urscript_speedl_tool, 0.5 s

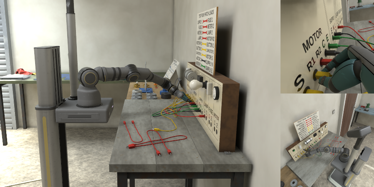R 318 421 1752, 82 56 -9, -11 0 -99, 0, tips 10 32 103, 13 49 106, 5 34 54. Base. Camera 499, 0 21 98, 100 0 0

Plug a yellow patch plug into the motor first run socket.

speedl(in_tool([-0.004, 0.004, -0.004, 0.00, 0.00, 0.00]), a=5)
rq_move(255)
set_thumb([0.000, 0.000, 0.000])
set_index([0.000, 0.000, 0.000])
set_middle([0.000, 0.000, 0.000])
set_base([0.000, 0.000, 0.000])
